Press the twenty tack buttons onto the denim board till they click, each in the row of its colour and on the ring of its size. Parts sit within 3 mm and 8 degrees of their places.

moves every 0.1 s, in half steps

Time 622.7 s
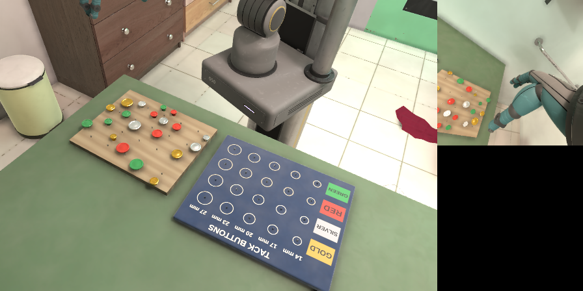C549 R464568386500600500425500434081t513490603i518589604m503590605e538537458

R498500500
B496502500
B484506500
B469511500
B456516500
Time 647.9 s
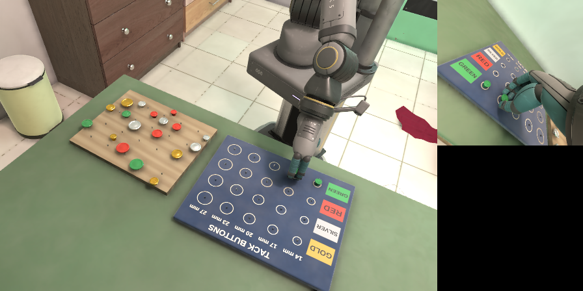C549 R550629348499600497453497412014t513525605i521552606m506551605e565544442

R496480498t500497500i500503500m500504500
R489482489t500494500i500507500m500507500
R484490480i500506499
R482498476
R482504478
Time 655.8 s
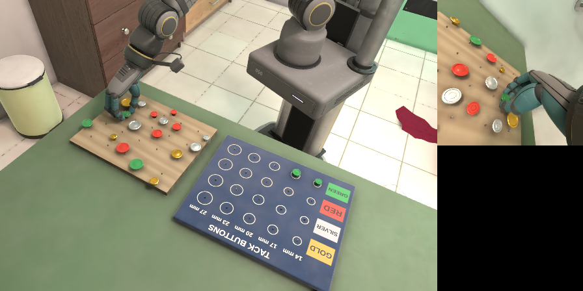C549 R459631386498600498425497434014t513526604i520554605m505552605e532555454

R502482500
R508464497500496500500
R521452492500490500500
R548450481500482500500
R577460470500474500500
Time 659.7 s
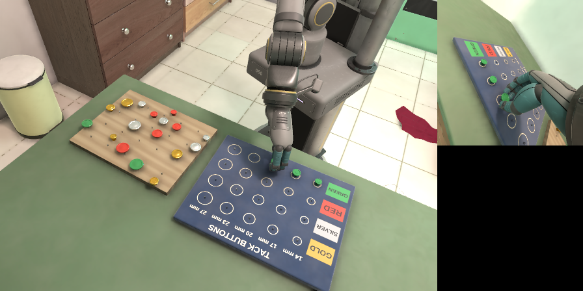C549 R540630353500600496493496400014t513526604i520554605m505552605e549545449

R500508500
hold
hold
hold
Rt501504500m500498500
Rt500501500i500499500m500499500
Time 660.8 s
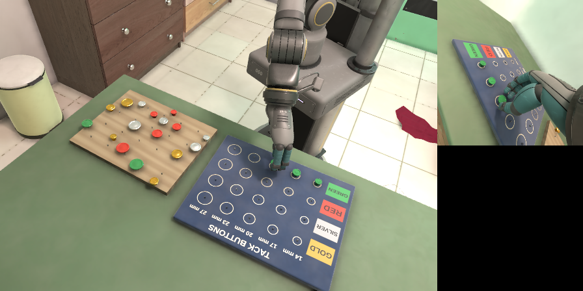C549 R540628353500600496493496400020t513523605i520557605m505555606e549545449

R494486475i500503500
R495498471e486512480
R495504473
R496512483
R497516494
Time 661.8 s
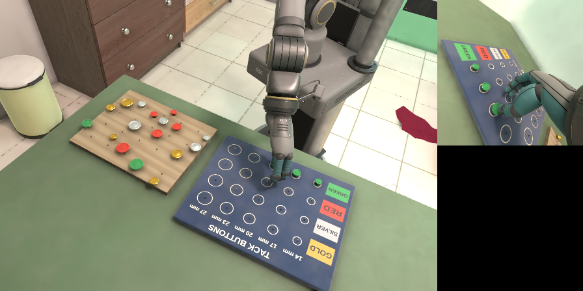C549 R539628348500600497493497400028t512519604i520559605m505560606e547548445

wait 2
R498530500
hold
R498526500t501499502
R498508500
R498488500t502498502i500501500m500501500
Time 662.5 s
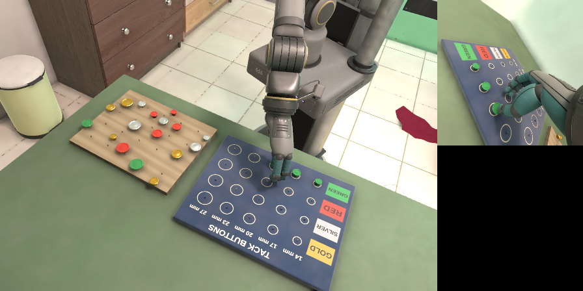C549 R539628348500600498493498400027t512520604i520559605m505560606e547548445

R494476501
R490466503t501497501
R469462511498504502500t499500500
R442468516498510500500t499501499
R413476525500518500500t499501499
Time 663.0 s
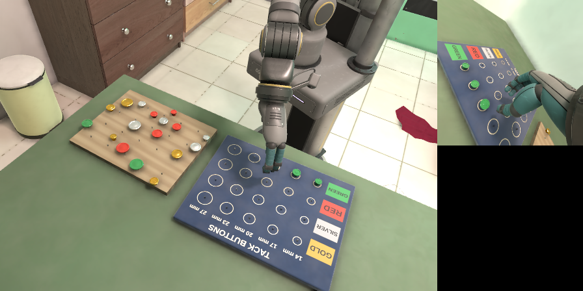C549 R533622349500600496490496401030t513518605i520560605m505561606e547547448

R390488533500524500500
R378494538500528500500
R369498539500530500500
R367500539500530500500
R367500539500530500500
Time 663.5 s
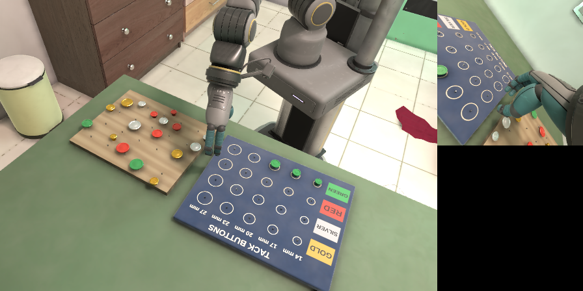C549 R507621357499600497470497405030t513518605i520560605m505561606e542548452

R369500539500530500500
R369500539500530502500
R369500539500530502500
R369500539500530502500
R369500539500530500500
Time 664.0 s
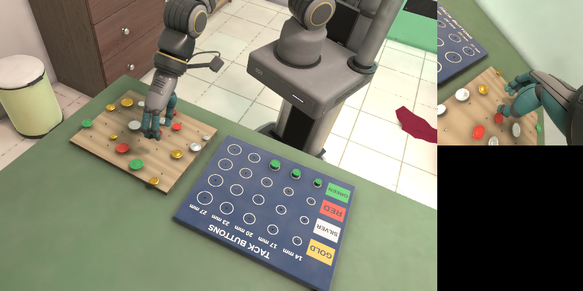C549 R478621365498600497449497414030t513518604i520560605m505561606e535552452

R369500539500530500500
R369500539500530500500
R372500537500530502500
R380502536500530502500
R392506531500530502500
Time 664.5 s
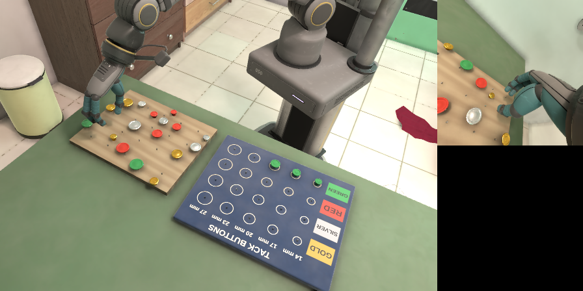C549 R451621373498600498432497427030t513518604i520560605m505561606e526563448

R411512527500528502500
R430518521500524502500
R454522514500516500500
R475520508500510500500
R490514503500506500500
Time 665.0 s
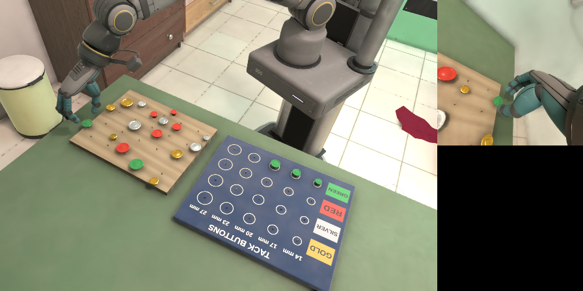C549 R439625377498600498422497438030t513518604i520560605m505561606e521573444

R498506500
hold
hold
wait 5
R500510500
R500518500
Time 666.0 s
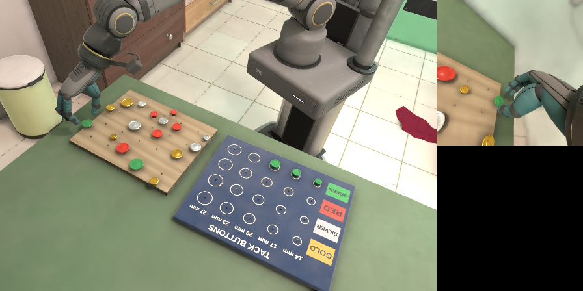C549 R439626377497600498421497438030t513518604i520560605m505561606e521573443

R500526500
R500524502
R500520502
R500512502
R500508500
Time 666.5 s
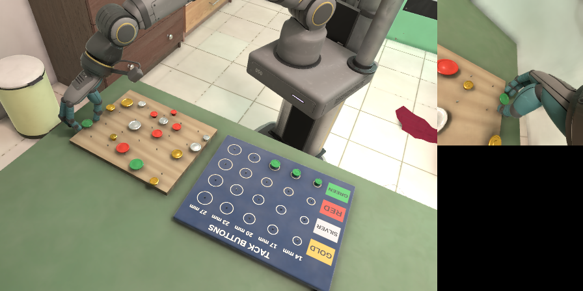C549 R439631377497600498421497438030t513518605i520560605m505561606e521574443

hold
hold
Rt500503500i500498500m500496499
Rt500505500i500496500m500494500
Rt500505500i500496500
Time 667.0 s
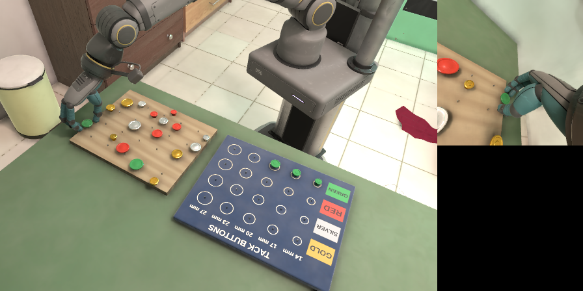C549 R439631377497600498421497438025t513520605i520559605m505558605e521574443

Rt500505500i500495500m500495500
Rt500504500i500495500m500494500
Rt500499500i500495500m500494500
Rt500503499i500499500m500499499
Rt500505498m500500498
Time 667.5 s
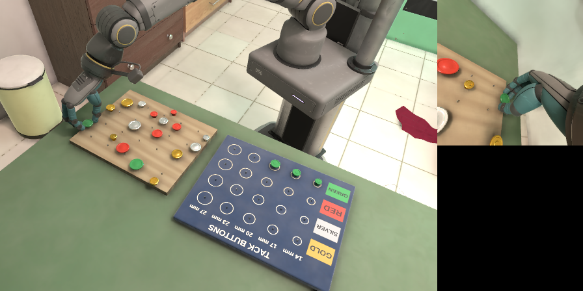C549 R439631377497600498421497438019t513521605i520553606m505552606e521574443

Rt500508499i500499500m500498499
Ri500498499
Ri500497499
hold
hold
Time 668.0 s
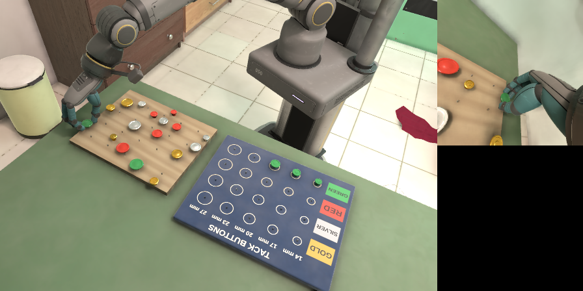C549 R439631377497600498421497438017t513524605i520554605m506553606e521574443

R500492500
R502482500
R508466499500496500500
R520454498500490500500
R547452493500482500500e515454528
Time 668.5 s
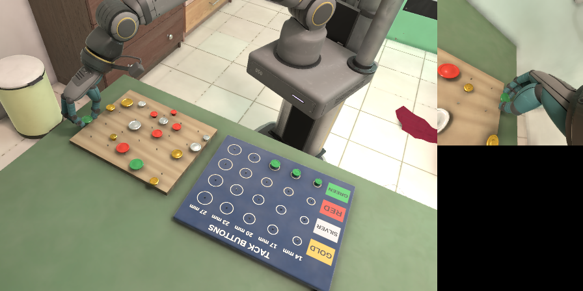C549 R440627376497600498423497437017t513524605i520554605m506553606e522572444

R576456486500478500500t501505498
R602470480500474500500
R619484476500472500500
R627496475500472500500
R627500475500472498500
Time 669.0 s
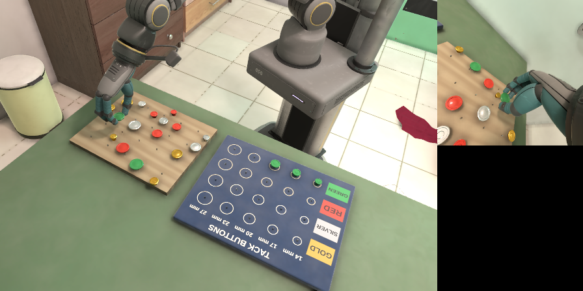C549 R461621372497600497436496423017t513524604i520554605m506553606e530558451

R629500475500472498500
R629500475500472498500
R629498475500472500500
R627500475500472498500
R627500475500472498500
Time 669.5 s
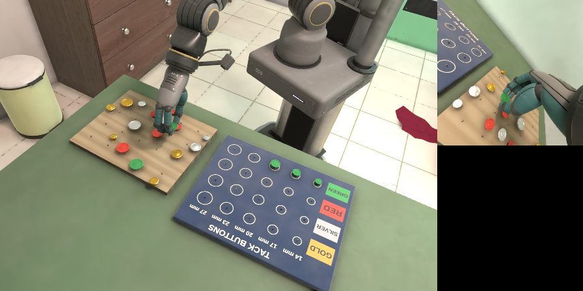C549 R489621367497600497453496412017t513524604i520554605m506553606e540548454

R627500475500472498500
R627498473500472500500
R627500475500470500500
R619504476500470498500
R605510478500472498500
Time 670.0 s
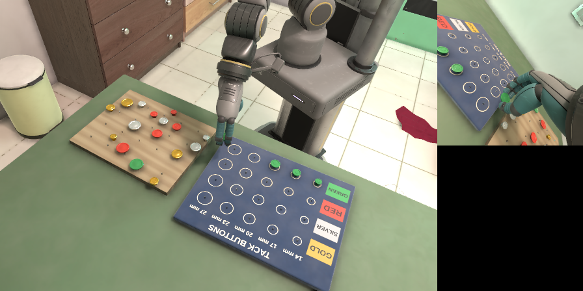C549 R517621361498600496473496404017t513524604i520554605m506553606e548544455

R584518482500476498500
R564524486500480498500
R541528492500484498500t502505499i499497499m500496498
R519524496500488500500
R504516500
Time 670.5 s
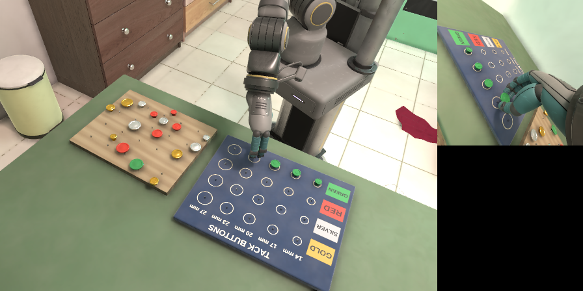C549 R530626358500600497487497401017t514523604i520554605m506552605e547544454

hold
hold
hold
R500500500t499505499m500498499
hold
R500502500
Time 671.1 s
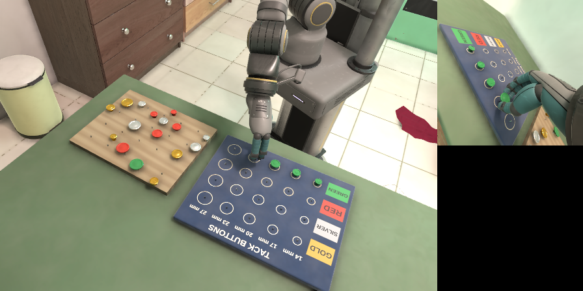C549 R530627358499600497488496401017t514523604i520554605m506552605e547545454

R498508502
R496512502
R498516502
R498514500
R500510500
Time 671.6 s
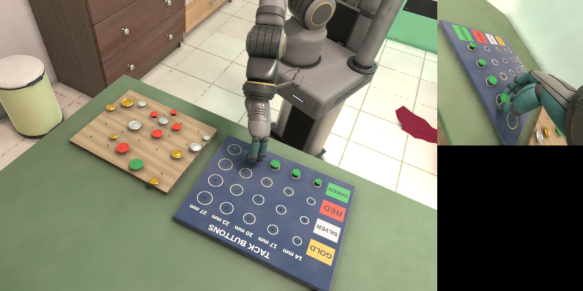C549 R530630358499600497488496401018t513523604i520554605m506553605e546545453

R498506500
hold
hold
hold
R500498502t500504500i500499500
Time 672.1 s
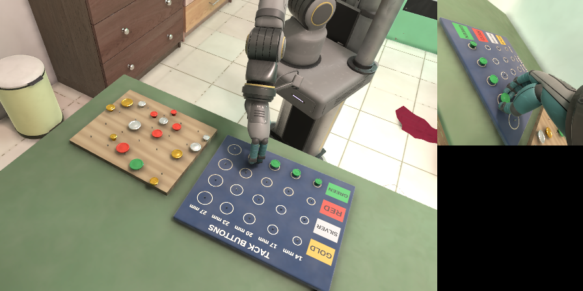C549 R530631358499600497488496401018t513523604i520554605m506553605e546546452

R500496502t500501500m500499500
R500492502t500499500i500501500m500501500
R500488500i500501500m500501500
R498482498t500498500i500502500m500502500
R498480496t500497500i500503500m500503500
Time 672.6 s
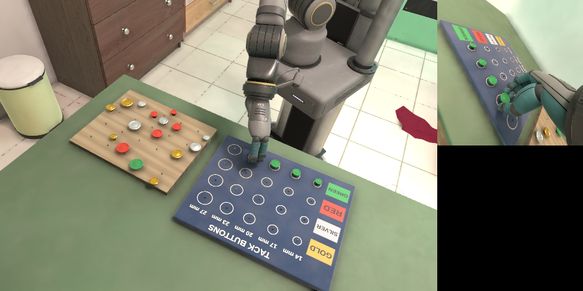C549 R530629358499600497488496401021t513521605i520555605m506554606e546545453

R495482485t500497500i500503500m500503500
R494488477t500498500i500503500m500504500
R493496471
R492504475
R494512483
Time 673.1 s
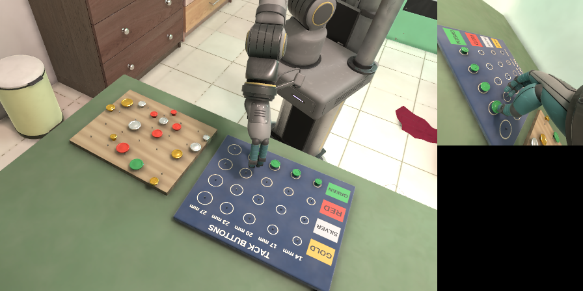C549 R529627354499600497488497401027t513519605i520559605m506559606e545546450

R497516494
R500520498
R500522502
R498528502
R498532502
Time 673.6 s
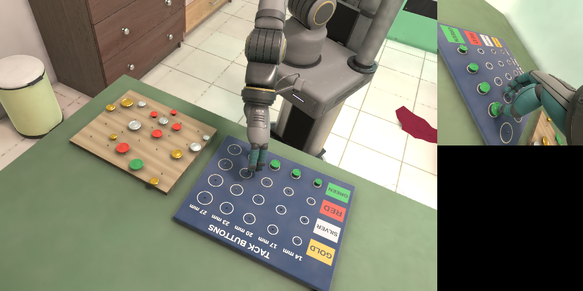C549 R529628353499600497488496401028t512519604i520559605m506559606e545547449

Rt501501500
hold
R498530500
Rt501500501
hold
R500526500t501500502
R500508500
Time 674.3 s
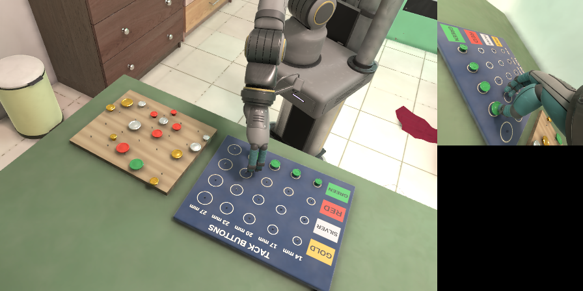C549 R529628353499600498488497401027t513519604i520559605m506559606e544548448

R498490500t501497502i500503500m499503500
R494476499t501496502
R488466499t501495501
R466462499498504500500t500498500
R440468498498510500500t499500499
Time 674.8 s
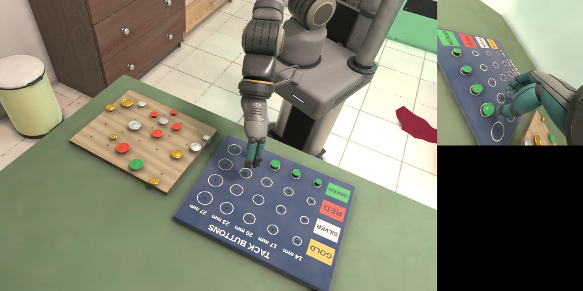C549 R526623353500600497487497401034t513515606i520562605m505562606e545547450

R406478497500516500500e468518499
R382488496500520500500
R368496495500524500500
R362498494500526500500
R362498494500526502500
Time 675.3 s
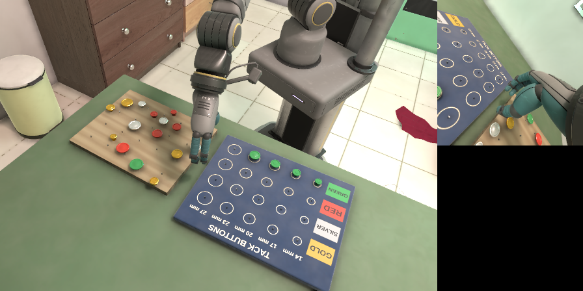C549 R500621351499600497472497404034t513516605i520562605m505562606e537553448

R362500494500528502500
R370504495498528500500
R382508496498526500500
R404512496500522502500
R426518499500520502500
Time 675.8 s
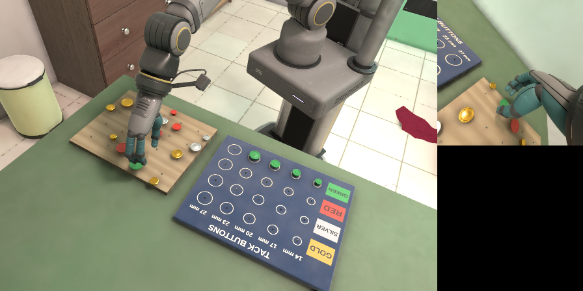C549 R475622350499600497454497411034t513516605i520562605m505562606e529564441

R452520497500516502500
R474522499
hold
hold
R500500500500502500500
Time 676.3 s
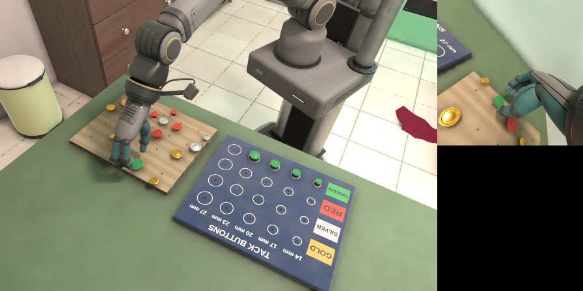C549 R470626350498600497449497414034t513516605i520562605m505562606e527569438

hold
hold
R500500502
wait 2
R498508502
R498518502
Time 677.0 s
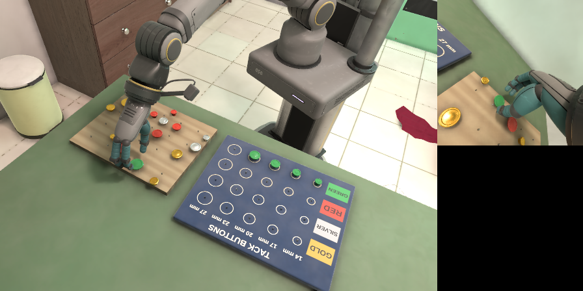C549 R470626350498600497449497414034t513516605i520562605m505562606e527568438

R498524502
R500524502
R500520502
R500516502
R500508500
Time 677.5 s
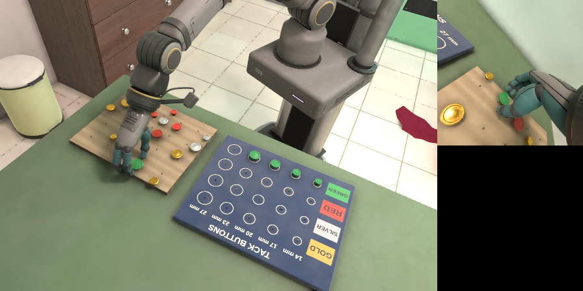C549 R470631350498600497449497414034t513516605i520562605m505562606e527570438

hold
hold
Rt500504500i500497500m500496500
Rt500507500i500495500m500494500
Ri500495500
Rt500506500i500495500m500494500
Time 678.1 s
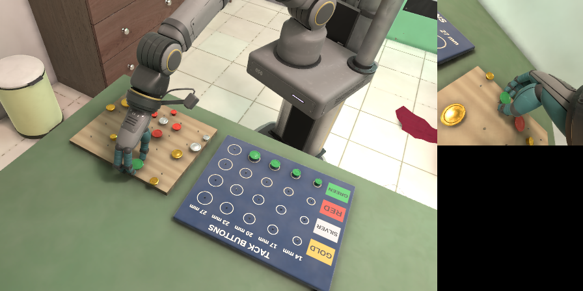C549 R470631350498600497449497414024t512521605i520558605m505557606e527570438

Rt500503500i500495500m500494500
Rt500503499i500499500m500499499
Rt501506498i499499499m500499498
hold
Rt500507499i499496499m500496499
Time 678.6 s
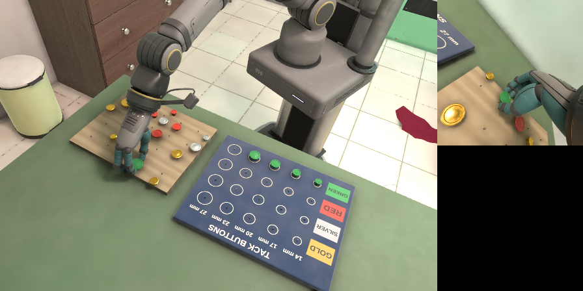C549 R470631350498600497449497414022t513522604i520557605m505556605e527570438

Rt500506499
hold
hold
R500492502
R500482502
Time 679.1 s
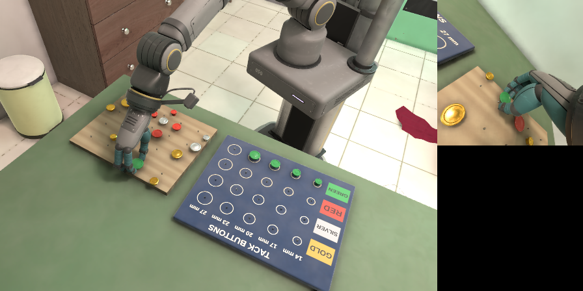C549 R470631350498600497449497414021t513522605i520556605m505555605e527570438

R508464503500496500500
R521450506500492500500
R551450515500488500500
R582458524500484500500
R611474531500482500500
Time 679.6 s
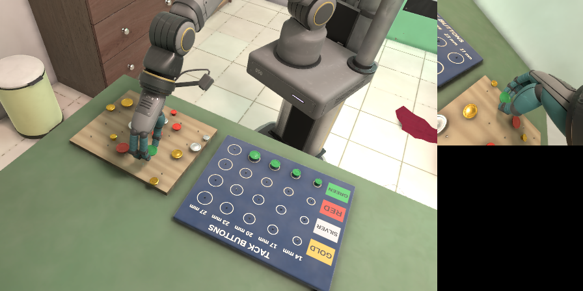C549 R479622353498600497455496411021t513522605i520556605m505555605e530562442

R627486535500480500500
R633496537500480500500
R635500538500480498500
R627504535500480498500
R615510532500480498500
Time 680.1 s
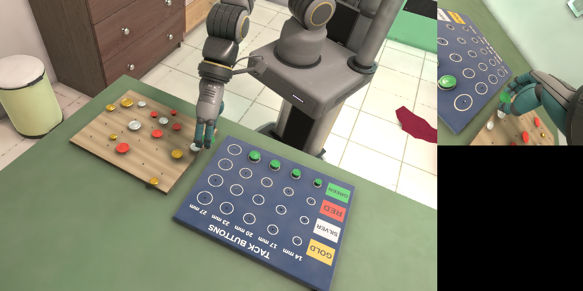C549 R507621360498600496469496405021t513522605i520556605m505555605e543547453

R594518526500482498500
R570526519500486498500
R543528512502490498500
R521526506502492498500
R508516501
